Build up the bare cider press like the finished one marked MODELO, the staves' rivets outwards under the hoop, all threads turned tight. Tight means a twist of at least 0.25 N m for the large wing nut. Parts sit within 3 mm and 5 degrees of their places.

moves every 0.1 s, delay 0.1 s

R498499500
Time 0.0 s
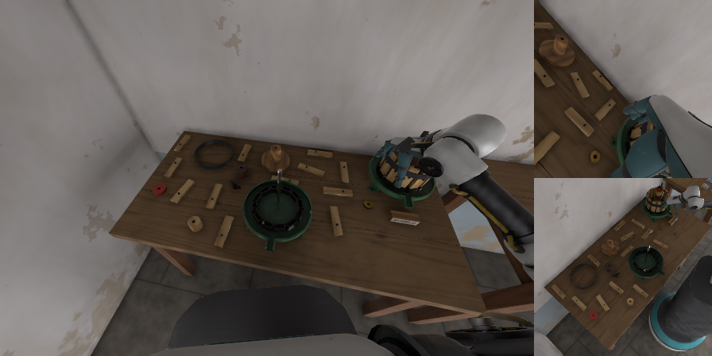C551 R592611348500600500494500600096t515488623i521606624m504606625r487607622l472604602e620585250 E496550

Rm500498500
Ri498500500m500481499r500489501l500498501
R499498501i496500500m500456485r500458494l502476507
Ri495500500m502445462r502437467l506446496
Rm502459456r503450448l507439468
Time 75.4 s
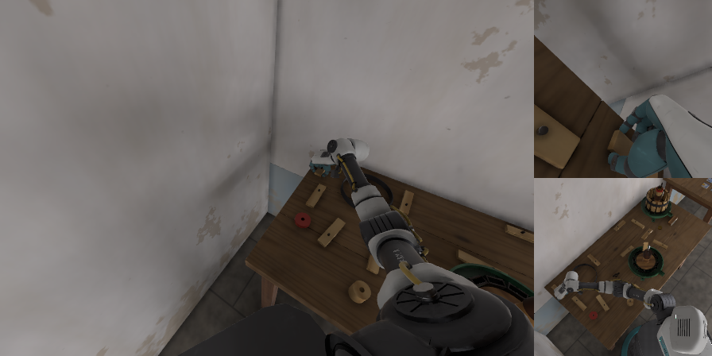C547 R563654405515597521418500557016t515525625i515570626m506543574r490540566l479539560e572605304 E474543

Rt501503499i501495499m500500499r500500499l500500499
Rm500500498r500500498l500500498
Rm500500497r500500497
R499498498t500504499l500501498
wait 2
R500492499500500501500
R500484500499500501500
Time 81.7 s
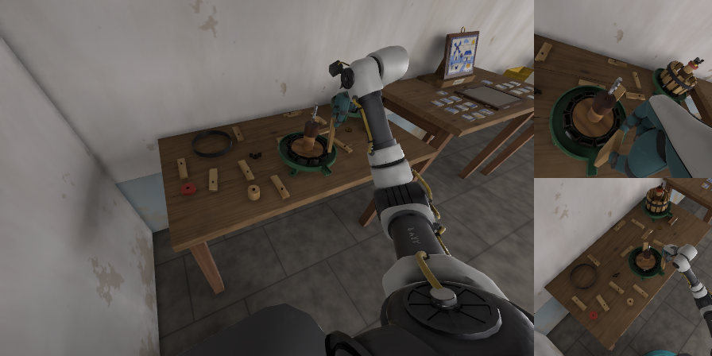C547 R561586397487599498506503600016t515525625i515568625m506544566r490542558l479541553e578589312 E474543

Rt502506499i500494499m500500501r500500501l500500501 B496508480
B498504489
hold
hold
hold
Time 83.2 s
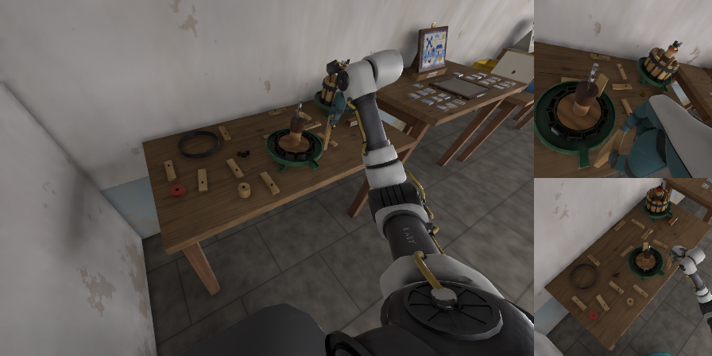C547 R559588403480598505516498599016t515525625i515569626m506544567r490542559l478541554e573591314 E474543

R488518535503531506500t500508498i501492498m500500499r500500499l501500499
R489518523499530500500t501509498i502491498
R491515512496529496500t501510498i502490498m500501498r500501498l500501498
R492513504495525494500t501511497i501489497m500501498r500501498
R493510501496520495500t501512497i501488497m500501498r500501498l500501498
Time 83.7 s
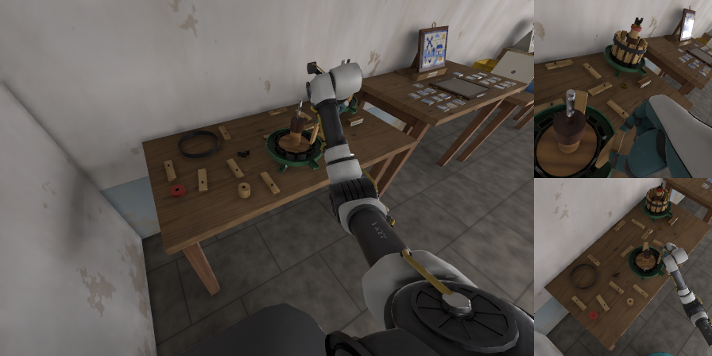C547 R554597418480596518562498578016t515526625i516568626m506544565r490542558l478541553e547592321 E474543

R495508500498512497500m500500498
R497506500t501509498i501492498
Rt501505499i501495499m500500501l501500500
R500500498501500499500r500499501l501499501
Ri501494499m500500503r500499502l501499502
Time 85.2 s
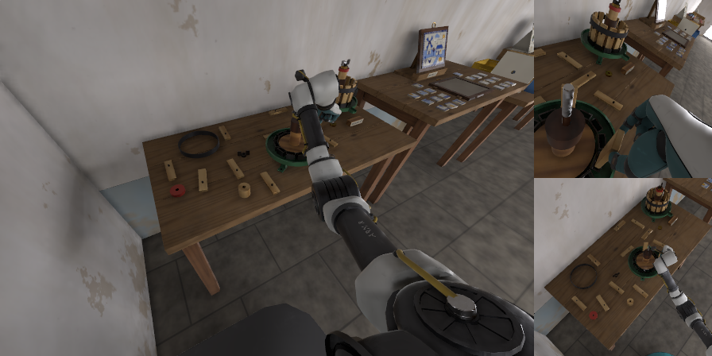C547 R552604419484597519573499568016t515525624i515568626m506544566r490542559l479541553e544593320 E474543

R500507498
R499506498
hold
hold
hold
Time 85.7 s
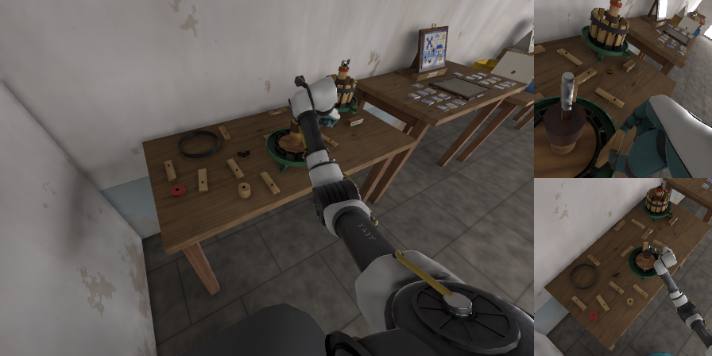C547 R552607419484597519573499568016t515525624i515568626m506544566r490542559l479541553e544595319 E474543

R500500499
R500503499
R500507498501500500500
R500509498
R500508498
R500505499
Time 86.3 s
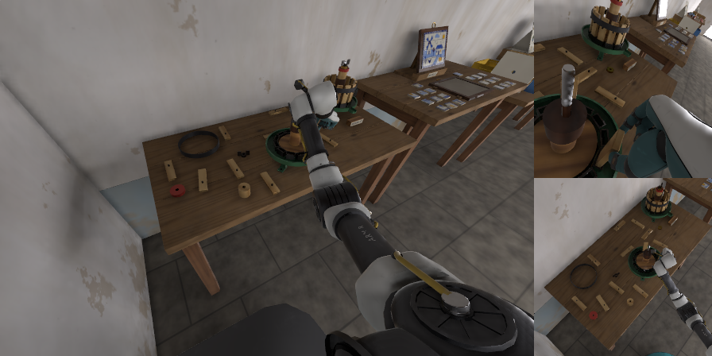C547 R553611419484597519573498568016t515525624i515568626m506544566r490542559l479541553e545597318 E474543

hold
hold
R499498498
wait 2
Rt500503499i500497499
Rt501500500i500499500
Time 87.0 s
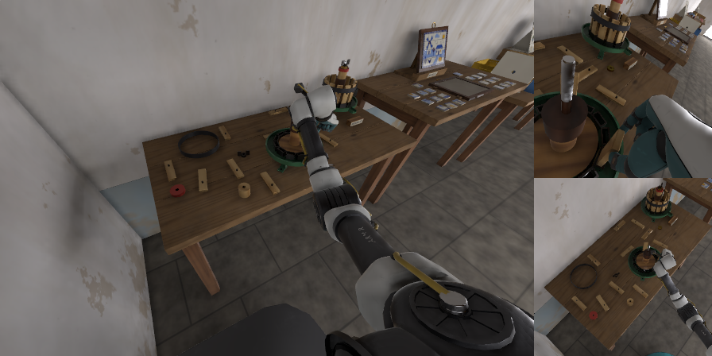C547 R553612419484597519573498568016t515525624i515569626m506544566r490542559l479541553e545597318 E474543

Rt500498500i500502500
Rt500496500i500504500
Rt500496500i500504500
Rm500500501r500500501l500500501
Rt500499500i500501500m500500504r500500503l500499503
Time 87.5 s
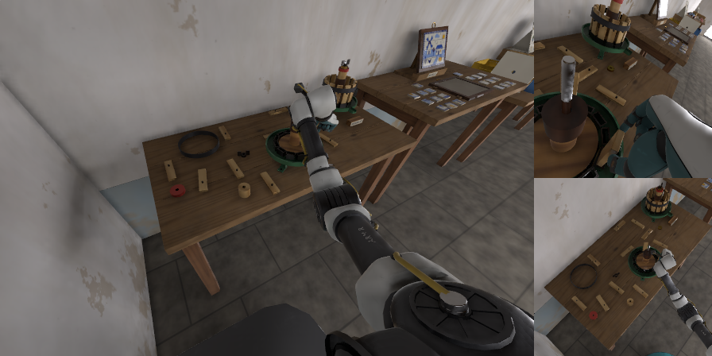C547 R553612419484597519573498568023t515521624i515573626m506544566r490542559l479541553e545597318 E474543

Rm500500506r500500504l500499504
R499494498m500500506l500499504
R499488498r500500502l501499503
R497480495500501499500r500500502l500500502
R493473489500501497500m500500501
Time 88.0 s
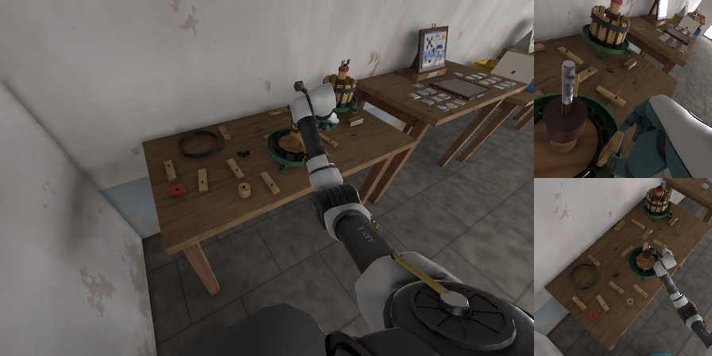C547 R552609419485597519573498568023t515520624i515573626m506544573r490542563l479539558e544596318 E474543

R485474478500503495500l500500501
R475480467499504494500r500499501
R467495459497506494500
R462510456496507495500r500499501
R460526458495508496500r500499501
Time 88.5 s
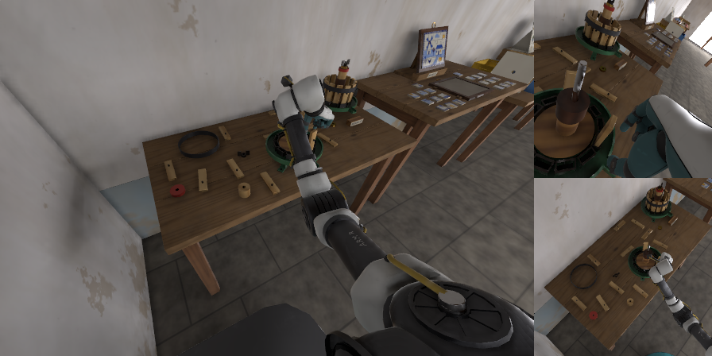C547 R541604405494598518578493563023t515520624i515573626m506543574r490541565l478539559e535603314 E474543

R460538461494507498500
R461546464493507499500
R463549468492506499500
R465550469492506499500
R467548469492505499500
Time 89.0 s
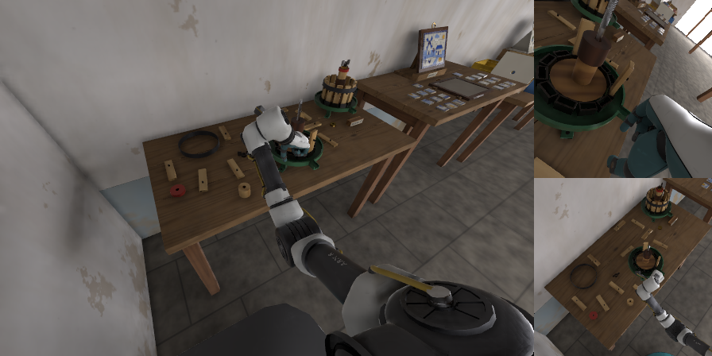C547 R526622390498600509583497555023t515520624i515573626m506543574r490540566l479539559e524612304 E474543

R472540472494505499500
R479529478495504498500
R488516486
R495506493498501499500
hold
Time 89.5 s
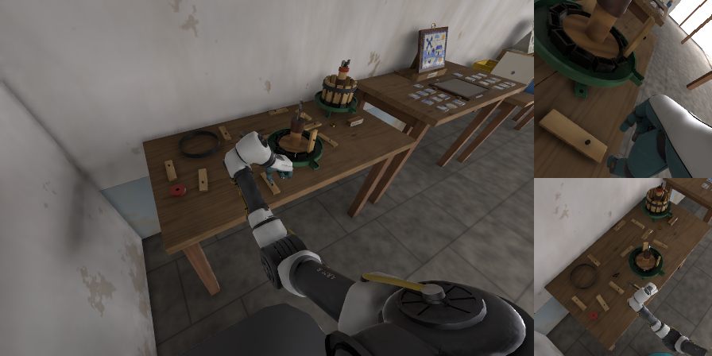C547 R515638379501600501587499550023t515520624i515573626m506543574r490540566l479539559e515617294 E474543

hold
hold
hold
R499505499500501500500t500497500i500503500
R499513499500502501500
R499524498500503501500
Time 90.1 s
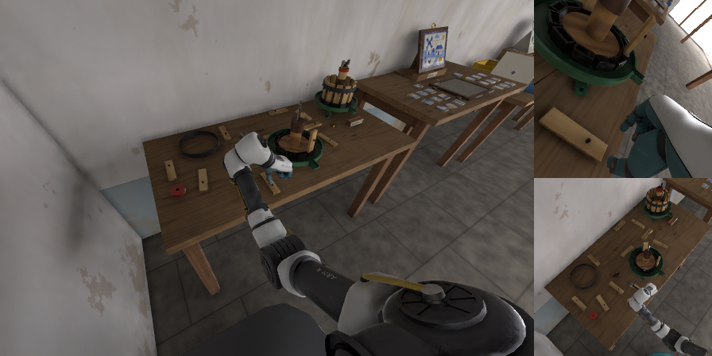C547 R515639379501600500587499549025t515519624i515575626m506544574r490540566l479539559e515617294 E474543

R499528499501504501500
R499529498
R498524499
R499517498500501500500
R499510499
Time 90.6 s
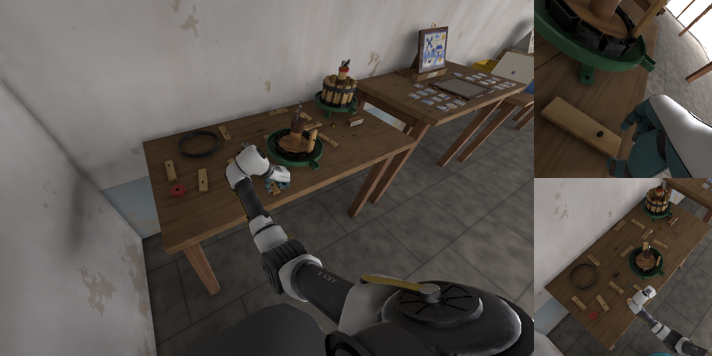C547 R515652379500600500589500545027t515518624i515576626m506544574r490540566l479539559e516619292 E474543

R500503499
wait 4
R500499499
hold
hold
hold
R500498499
hold
hold
Rt500506500i500495500
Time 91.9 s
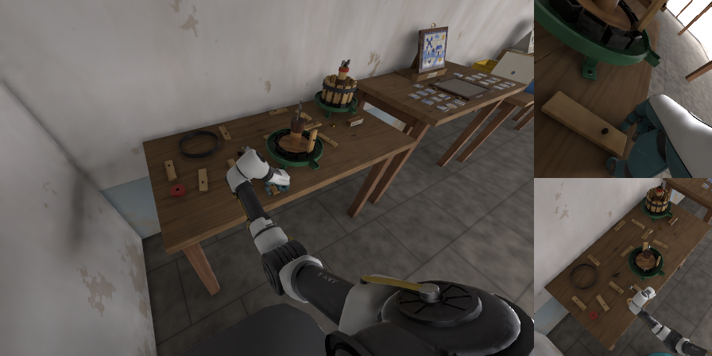C547 R515654379500600500590500545027t515518624i515576625m506544574r490540566l479539559e516619292 E474543

hold
Rt500506500i500494500
Rt500505500i500494500
Rt500504500i500494500
Rt500504500i500494500
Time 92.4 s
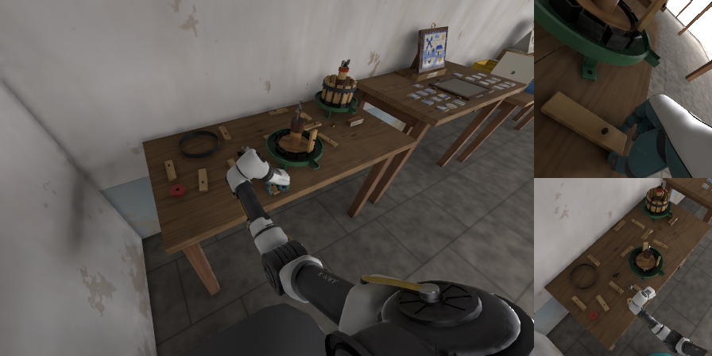C547 R515654379500600500590500545017t515525625i515569626m507544574r490540566l479539559e516619292 E474543

Rt500502499i500496499r500500499
Rm500500498r500500498l500500498
hold
Rt500503499m500500497r500501498
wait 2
R499491501
R498482503499500499500
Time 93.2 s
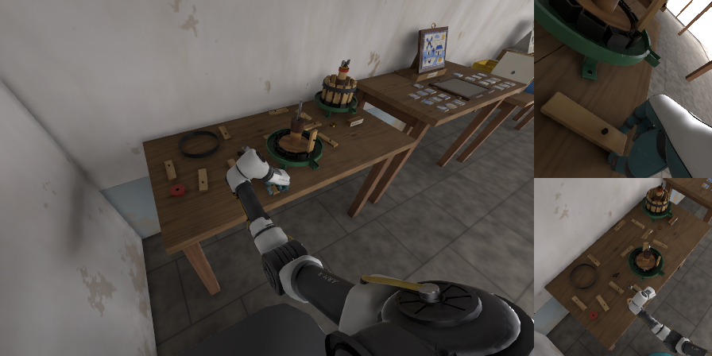C547 R515654379500600500590500545017t515524624i515569625m507544571r490541563l478539558e516619292 E474543

R495467508498500499500
R493456512497500498500
R489449518497499498500
R488449522497499498500
R485452527497500498500r500500499l501501499
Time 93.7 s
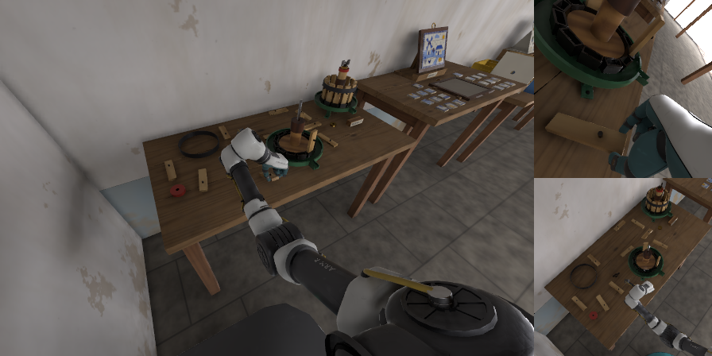C547 R511635386502600496589500545017t515524624i515568625m507544571r490541563l478539558e511608302 E474543

R485458527497500499500
R487468523498500499500
R491478516
R495488508
R498495502500500500500
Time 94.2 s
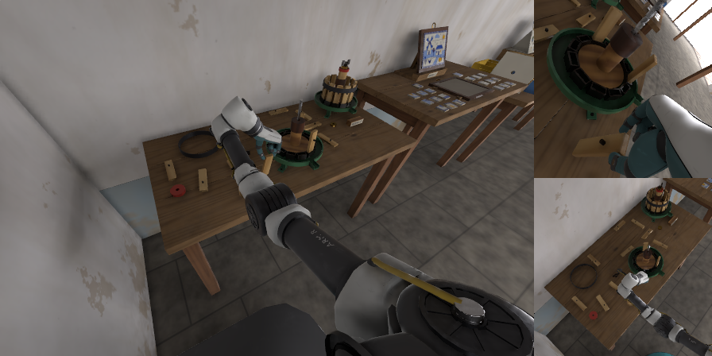C547 R507622396504600492589500545017t515524624i515568625m507544571r490541562l479540557e506590313 E474543

hold
hold
R500498498
hold
hold
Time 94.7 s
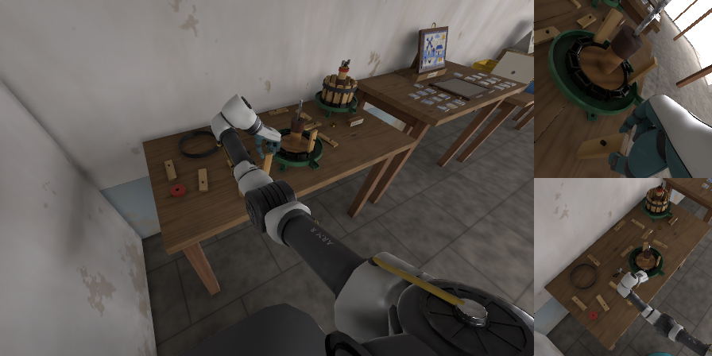C547 R507622396504600492589500545017t515524624i515568625m507544571r490541562l479540557e506590313 E474543

R502492502500495501500t500507499i501494499m500500499
R504486507499488502500t501511498i502489498m500500497r500501498l500500498
R509475514498477503500t501512498i502489497r500500497
R512467519498469503500i501488497m500500497l500500498
R514463522499463502500t501512498m500500497r499500497l500501498
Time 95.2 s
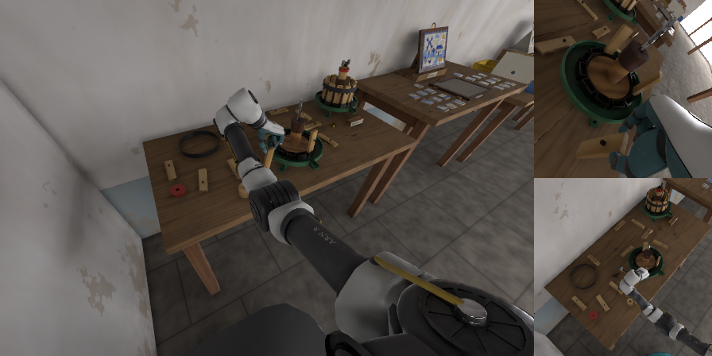C547 R510615401503600491575504566015t515525624i515567625m507544567r491541560l479540555e510590315 E474543

R514464522500459501500t501512497m500500497l500501498
R513469520501457499500m500500497r500501497l500501498
R512473518502457498500
R510480516502458496500
R509483515503458495500m500501499r500501499l500501499
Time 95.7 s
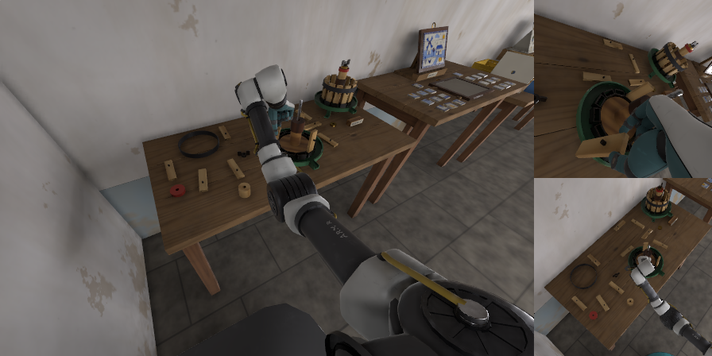C547 R516602411509599495517503598015t515526624i515568625m507544564r490542557l478541552e520589319 E474543

R508488513503457494500
R508491512504457494500
R507494510505459494500
R507496509506461494500
R505500507506467495500
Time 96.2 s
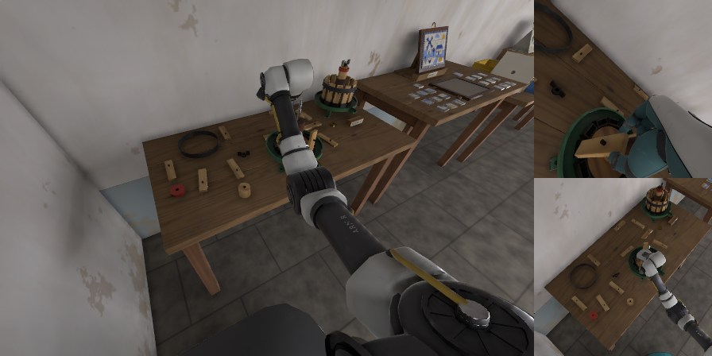C547 R519599417517598509457499590016t515526624i515568625m507545563r490543556l478542551e528588322 E474543

R504504505505475496500
R502506502503485498500
R501505500
R500502499
hold
